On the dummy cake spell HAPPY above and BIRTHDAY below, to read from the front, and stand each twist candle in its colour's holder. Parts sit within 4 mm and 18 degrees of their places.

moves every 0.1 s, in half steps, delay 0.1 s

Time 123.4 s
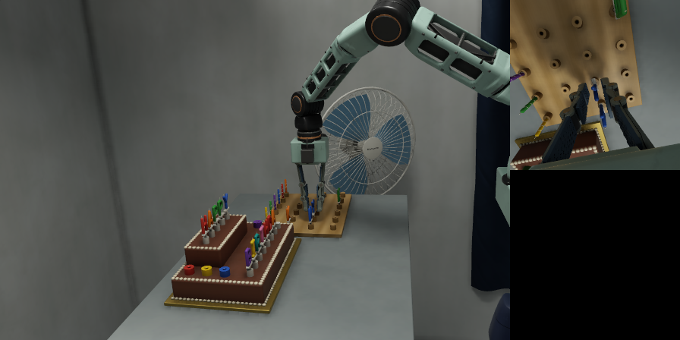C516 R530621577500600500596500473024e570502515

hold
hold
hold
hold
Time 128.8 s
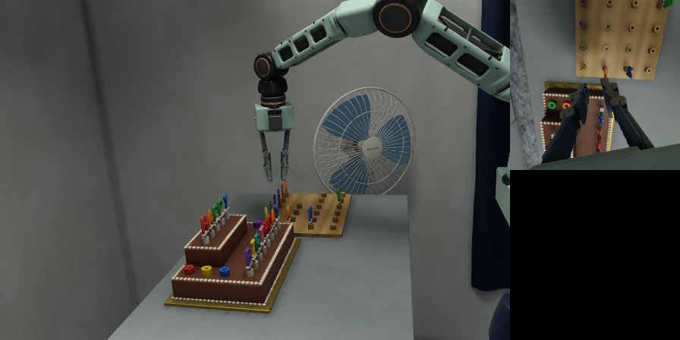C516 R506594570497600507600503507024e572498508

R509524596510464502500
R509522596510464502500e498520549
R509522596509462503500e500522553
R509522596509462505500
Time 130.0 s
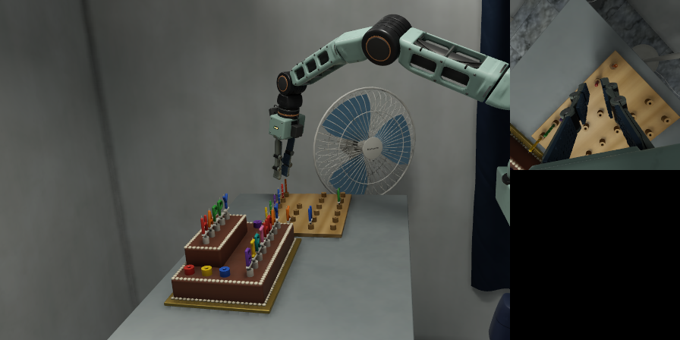C516 R512610623484597517572500570024e574515544

R500500500
hold
R500500500
R498522500
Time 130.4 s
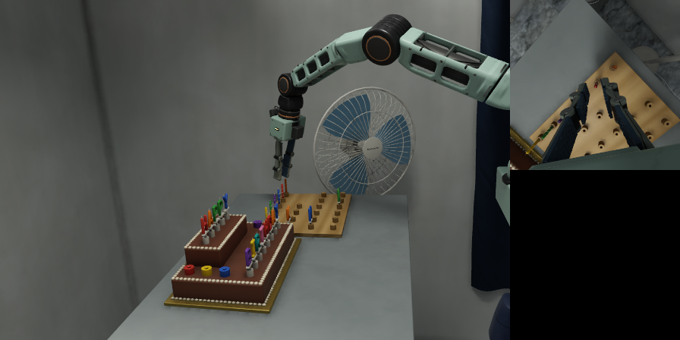C516 R512610623483597518571500570024e574514544

R498550500
R500556498
R500540500
R500520500
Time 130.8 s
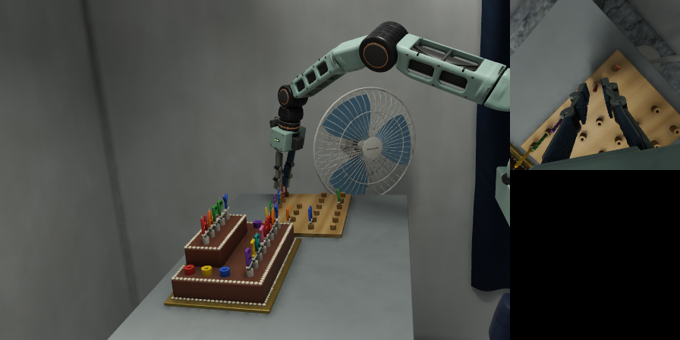C516 R511619623483597518571500570024e573518545

R500512500
hold
hold
R500500500500500500476
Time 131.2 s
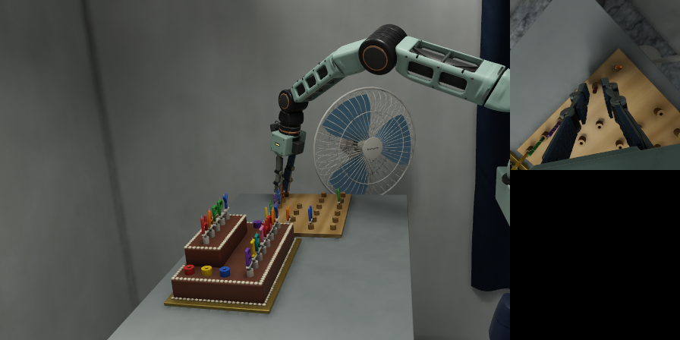C516 R511621623483597518571500570024e572520545

R500500500
hold
hold
hold
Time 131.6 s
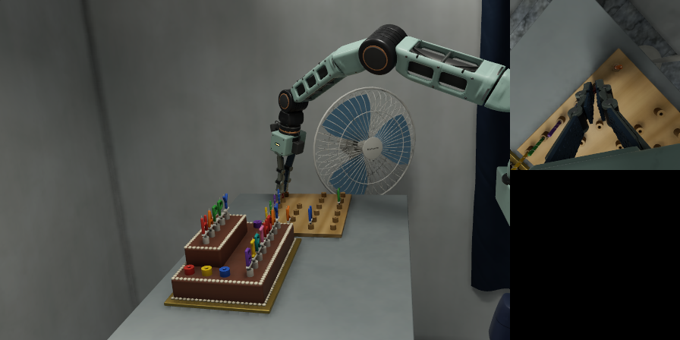C516 R511621623483597518571500570006e572520545

hold
R500498500
R500482500
R500462498
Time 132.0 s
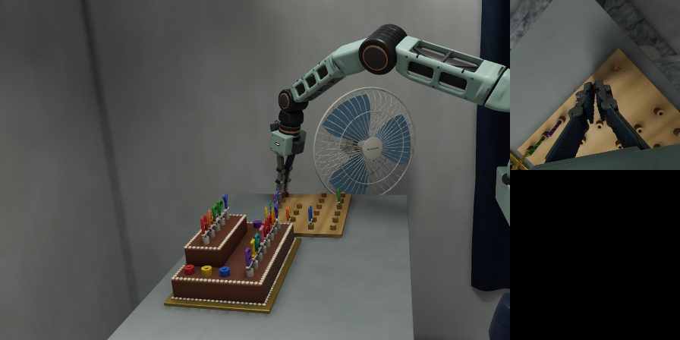C516 R511621623483597518571500570005e572520545

R488440486
R473428470
R453436449500498498500
R437454433
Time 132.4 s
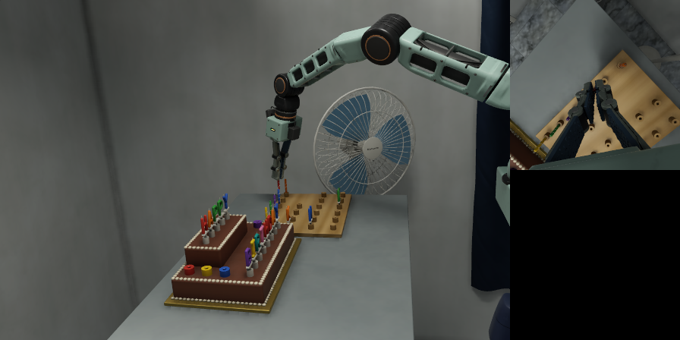C516 R506606616483597518571500570005e573513540

R429474422500496500500
R432484417
R436488415500496500500e476506451
R435488411498496500500e476510451
